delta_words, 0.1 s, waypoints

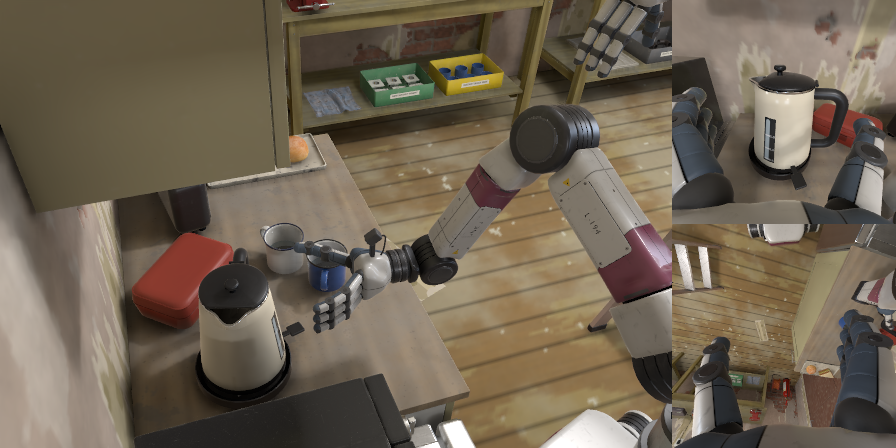R 460 437 935, -4 100 5, -81 0 -58, 126, tips 0 -75 145, 23 74 147, 0 74 147, -23 74 147. L -48 780 748, -97 1 -23, -23 3 97, 126, tips 0 90 136, 23 -88 137, 0 -88 138, -23 -88 138. Camera 985, 0 65 76, 100 0 0

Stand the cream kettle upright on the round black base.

done
